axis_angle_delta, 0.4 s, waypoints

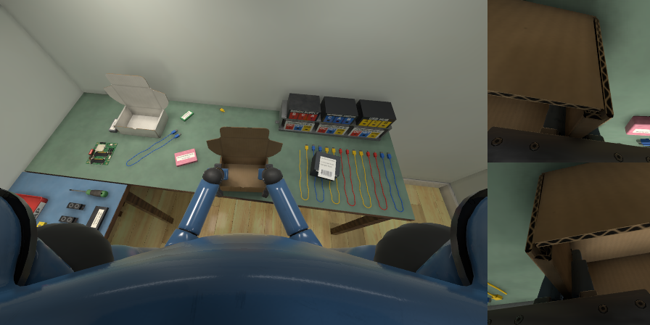R 490 -115 32, 50 -2 -87, 4 100 0, 13. L 498 115 26, 52 -2 -85, 5 100 0, 13. Base. Head 0 62. Camera 93 0 881, 47 0 -88, 0 -100 0

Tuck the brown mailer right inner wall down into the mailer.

right position: 0.0 0.0 -1.7; rotation: 0.18 -0.42 0.89 0.1; gripper: 2.8
left position: 0.1 0.1 -0.4; rotation: -0.19 -0.73 -0.66 0.4; gripper: 0.0
base: 0.0 0.0 0.0
